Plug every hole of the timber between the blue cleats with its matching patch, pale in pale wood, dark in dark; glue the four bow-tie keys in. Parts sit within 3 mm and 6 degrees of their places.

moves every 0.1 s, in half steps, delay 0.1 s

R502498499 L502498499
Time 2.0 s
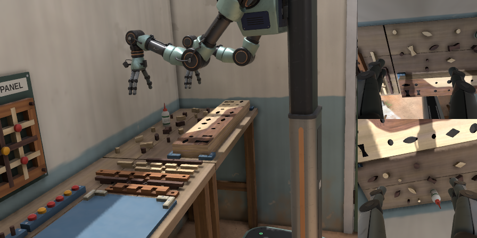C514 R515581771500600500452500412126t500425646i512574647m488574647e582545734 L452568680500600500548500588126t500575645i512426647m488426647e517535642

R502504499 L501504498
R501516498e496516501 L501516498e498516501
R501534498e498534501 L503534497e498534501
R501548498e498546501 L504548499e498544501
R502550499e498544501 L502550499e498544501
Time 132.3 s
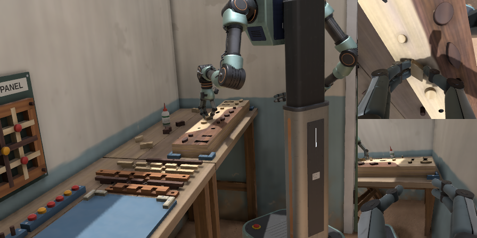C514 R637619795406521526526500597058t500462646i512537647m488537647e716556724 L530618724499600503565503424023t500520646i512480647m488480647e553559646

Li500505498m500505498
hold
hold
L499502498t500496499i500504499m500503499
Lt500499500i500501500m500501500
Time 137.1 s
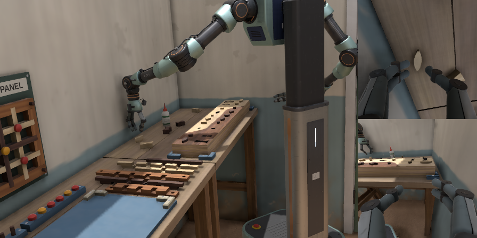C514 R637619795406521526526500597058t500462646i512537647m488537647e716556724 L438620701500600500577500436032t500525645i512477647m488476647e503535664

hold
L504518499
L504536501
L506546500
L504540499501498502500t500496500i500505500m500504500
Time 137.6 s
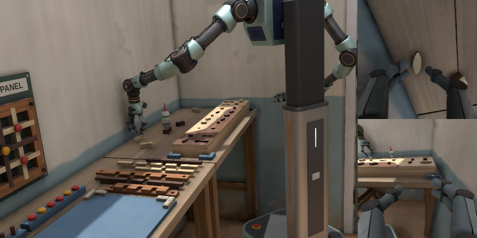C514 R637619795406521526526500597058t500462646i512537647m488537647e716556724 L439626701501600500577499436032t500525645i512477647m488476647e504538668

L504532499t500495500i500506500m500505500
L502520499t500495500i500506500m500505500
Lt500495500i500506500m500505500
Lt500495500i500506500m500505500
Lt500495500i500506499m500505500
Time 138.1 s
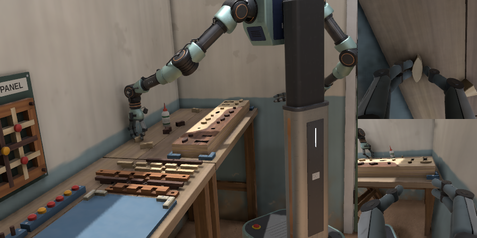C514 R637619795406521526526500597058t500462646i512537647m488537647e716556724 L439631702500600500578500437019t500519646i512484647m488482647e505541671

Lt500500499i500501499m500502500
L506488500t500496498i500504498m500502499
L517478508500498500500t500493497i500506498m500504498
L539464520502492499500
L565452534504486499500t500494498
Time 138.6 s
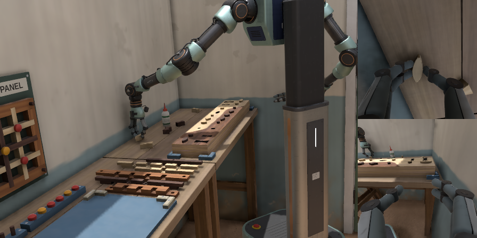C514 R637619795406521526526500597058t500462646i512537647m488537647e716556724 L442628704500600500579500439017t500518645i512485647m488484646e506539665

L589446544504482499500
L603444550506478498500i500505498
L610446553506478498500
L614448552506478498500
L616456545506476498500
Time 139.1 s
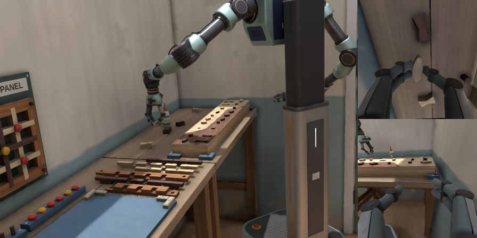C514 R637619795406521526526500597058t500462646i512537647m488537647e716556724 L465615715499600503588502452017t500518645i512485647m488484646e506531651

L619466540505476496500
L623480532505476496500
L625492526505474496500
L632496520507474496500
L632498513507474496500
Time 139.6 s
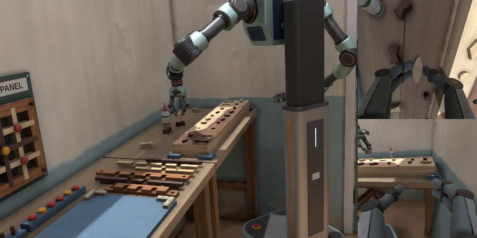C514 R637619795406521526526500597058t500462646i512537647m488537647e716556724 L496610724500600508596502473017t500518645i512485647m488484646e508528645

L630498506505476496500
L627500500505476496500
L624500497505478496500
L612500494503480497500
L584498496501484498500
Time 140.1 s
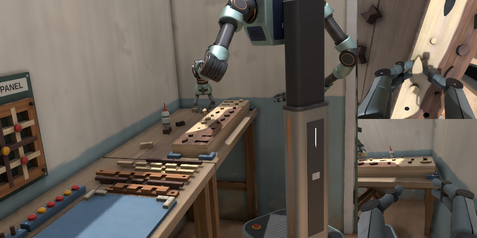C514 R637619795406521526526500597058t500462646i512537647m488537647e716556724 L528610724500599513600501493017t500518645i512485647m488484646e533547639

L551498496501490498500
L524500497
L508500498
L500500500
hold
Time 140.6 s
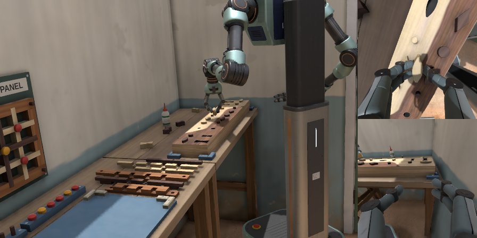C514 R637619795406521526526500597058t500462646i512537647m488537647e716556724 L538610724500599514600500499017t500518645i512485647m488484646e555554638

hold
B500502492
B500506477
B500510459
B501513445
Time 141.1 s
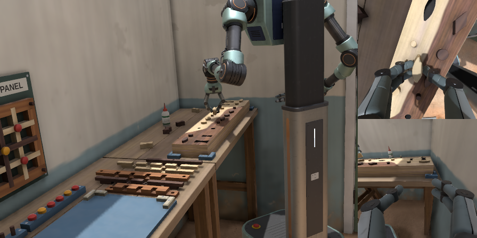C514 R640619794407521529530500595058t500462646i512537647m488537647e715556721 L538610727501599514600500495017t500518645i512485647m488484646e552554640

B502515435
B502517430
B502516431
B501515436
B501511450
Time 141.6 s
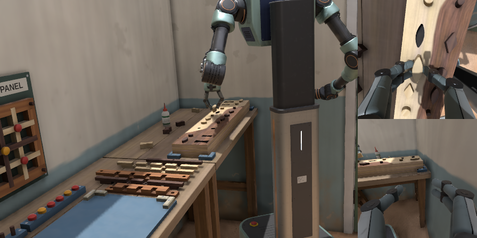C514 R655619786416521550552500586058t500462646i512537647m488537647e711556698 L540610744504599513596500472017t500518645i512485647m488484646e534554656

B501508464
B501504483
hold
hold
hold
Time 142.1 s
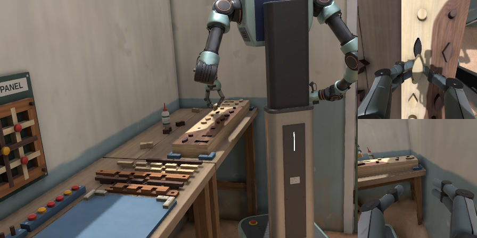C514 R660619782421521557559500581058t500462646i512537647m488537647e708556688 L542610751505599513593500464017t500518645i512485647m488484646e527554665

hold
hold
hold
hold
hold
hold
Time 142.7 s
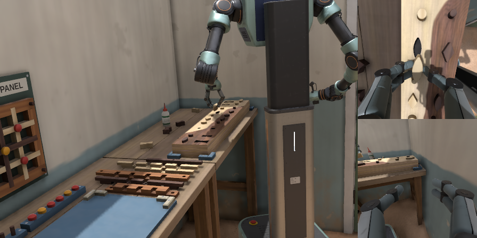C514 R660619782421521557559500581058t500462646i512537647m488537647e708556688 L542610751505599513593500464017t500518645i512485647m488484646e527554665

hold
L506506523500496500500
L514512544500494500500
L520514550500494500500
L517514541500494500500
L508514523
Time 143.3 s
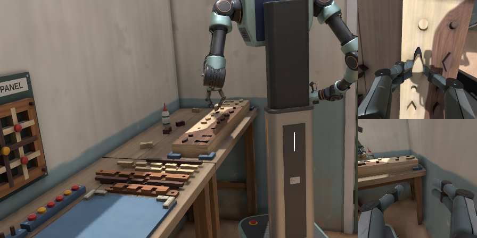C514 R660619782421521557559500581058t500462646i512537647m488537647e708556688 L544612757505599513594499467017t500518645i512485647m488484646e538561671

L500512506
L498512499
L497510497
L498506494
L498502492501500502500
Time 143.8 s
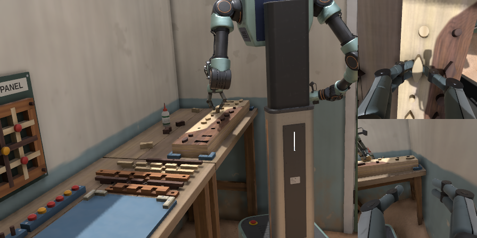C514 R660619782421521557559500581058t500462646i512537647m488537647e708556688 L545615760505599513595499468017t500518645i512485647m488484646e543563674

L496502495495500504500
L497506497489500505500
L501508504477500508500
L504510507472500510500
L504510507483500507500
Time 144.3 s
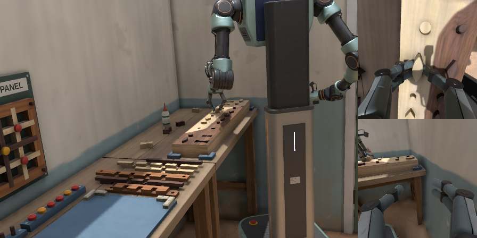C514 R660619782421521557559500581058t500462646i512537647m488537647e708556688 L545617760501600506595501468017t500518645i512485647m488484646e547565678

L501510502500500500500
L499506498
L499502498504500499500
L500500500502500499500
hold
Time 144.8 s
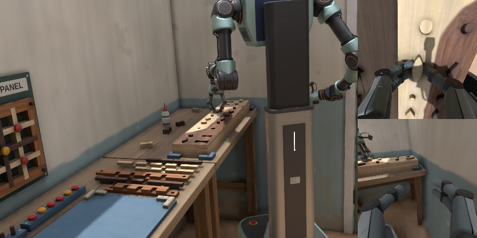C514 R659619782421521557559500581058t500462646i512537647m488537647e708556688 L545619760499600500595501468017t500518645i512485647m488484646e551567682

hold
L500500500t500496499i500503499m500503499
L500502500t500499500i500501500m500501500
L500500500t500501500i500499500m500499500
L500496500t500502500i500498500m500498500
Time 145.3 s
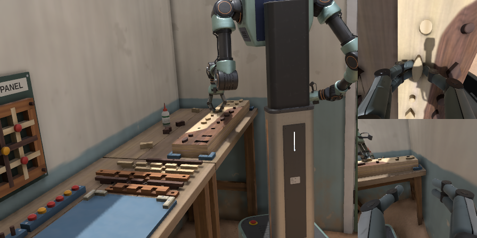C514 R660619782421521557559500581058t500462646i512537647m488537647e708556688 L545619760499600500595501468018t500518645i512484647m488483646e551567682

L502486499t500504500i500497500m500497500
L506478498
L521480492t500501500i500496500
L532490487m500499500
L524502489m500499500
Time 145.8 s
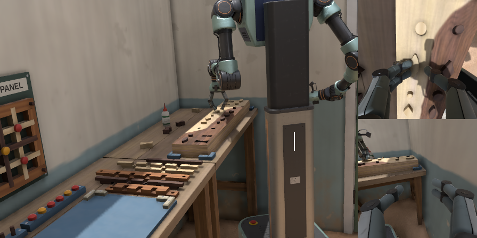C514 R659619782421521557559500581058t500462646i512537647m488537647e708556688 L548615760500600500595500468025t500522645i512480647m488480647e554567682

L509510495
L499510498
hold
hold
Lt500501500m500498501
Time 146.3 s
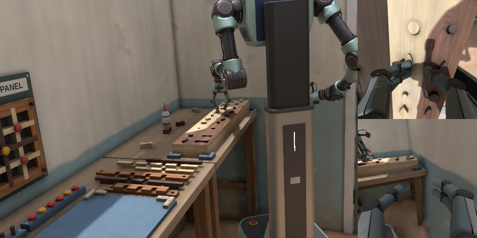C514 R660619782421521557559500581058t500462646i512537647m488537647e708556688 L550616759499600501595501468024t500521645i512480646m488481646e561566681

hold
R498496501499504498500 L492498502499502498500
R498492499497508497500 L481490507499508498500t500499500
R497486497495514497500 L450484520500518500500t500496499i500502499m500502499
R497480497495520495500 L420482534500530500500t500494499i500504499m500505499
R495478497494526493500 L394488546500538500500t500499500i500502500m500502500
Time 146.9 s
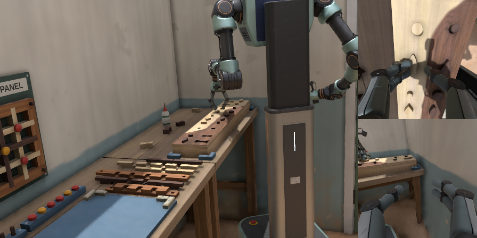C514 R660618782424523561563501578058t500462646i512537647m488537647e708554685 L546615761499600500593501463025t500521645i512479647m488479647e552567682

R493478498496530495500 L383496551499544498500t500499500i500502500m500502500
R495480497497532497500 L378500552499546498500t500502501i500500501m500499501
R498484499499534496500 L374498555500548500500
R499490498501534498500 L374500555500548500500m500499500
R499496496502534501500 L375504557500548500500
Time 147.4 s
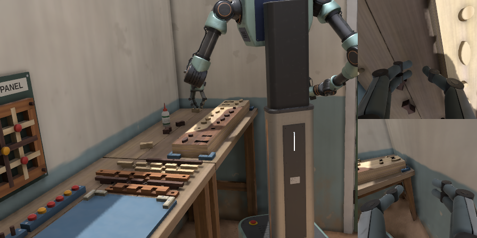C514 R659613782444529578581500559058t500462646i512537647m488537647e703550673 L516613774500600500572500430021t500519645i512482647m488481647e513559695

R497498497505534503500 L372512556500548500500
R496500499507534502500 L374520555502548501500
R498502499507530502500 L380524554502546501500
R499502498507524504500 L389522549501544502500
R501500498507516502500 L419516537501534502500
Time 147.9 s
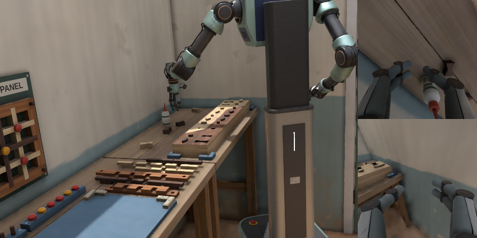C514 R659613782469525592595500532058t500462646i512537647m488537647e685550666 L484617789501600500537500407022t500520646i512481647m488481646e502551712

R502500499505510503500 L446510523501524502500
R504498499502504501500 L477504508
L496500501
hold
hold
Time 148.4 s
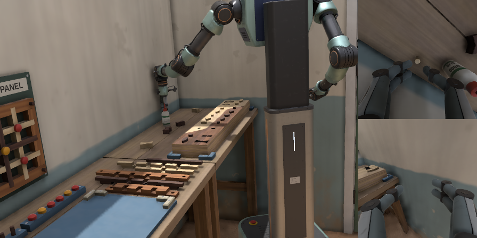C514 R659613782476521595597500524058t500462646i512537647m488537647e680551665 L471620795501600500520500402022t500520646i512481647m488481646e502549723

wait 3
R502500499
hold
hold
L501516498
L503534497
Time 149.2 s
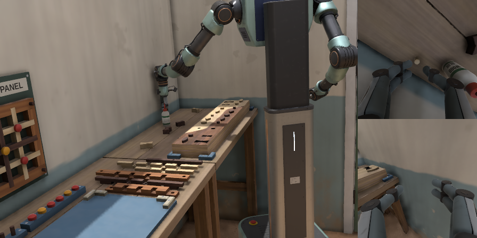C514 R659613782476521595597500524058t500462646i512537647m488537647e680551665 L471620795500600500520500402022t500520646i512481647m488481646e502549723

L504542499
L504540499t500495500i500505500m500504500
L502530499i500506500m500505500
L502518499t500494500i500506500
Lt500494500i500506500m500505500
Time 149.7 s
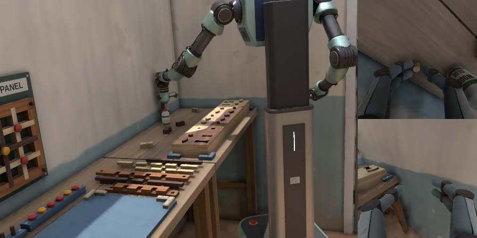C514 R659613782476521595597500524058t500462646i512537647m488537647e680551665 L471630794500600500520500402014t500516646i512485647m488484646e506551726

L501502498t500495500i500506500m500505500
Lt500494500i500506500m500505500
L503496497t500498499i500502499m500501500
L509486495500502500500t500495497i500504497m500503498
L518476491t500494496m500504497
